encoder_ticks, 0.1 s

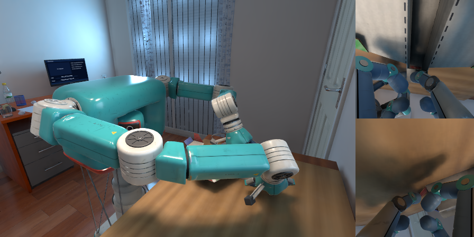R joints 87 20 -67 38 114 -69 -82, 618 3 826, -3 61 -80, -33 75 58, 2, tips 0 4 121, 20 0 91, 0 19 91, -19 0 91. L joints 84 32 -65 95 59 -83 34, 555 35 861, 47 -12 -87, -61 67 -42, 7, tips 0 0 123, 20 0 91, 0 -20 91, -19 0 91. Torso joints 317. Base. Camera 615 -522 1220, -48 81 -34, 87 50 -3
3034,2272,1290,2484,3346,1260,1114,2,0,4,121,20,0,91,0,19,91,-19,0,91,3004,2412,1314,3124,2714,1100,2433,7,0,0,123,20,0,91,0,-20,91,-19,0,91,317,0,0,2048

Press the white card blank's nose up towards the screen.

3044,2230,1299,2394,3343,1252,1040,5,0,1,123,19,0,92,0,19,91,-19,0,91,3001,2408,1310,3120,2714,1103,2431,16,0,9,128,20,0,91,0,-20,92,-19,0,91,317,0,0,2048
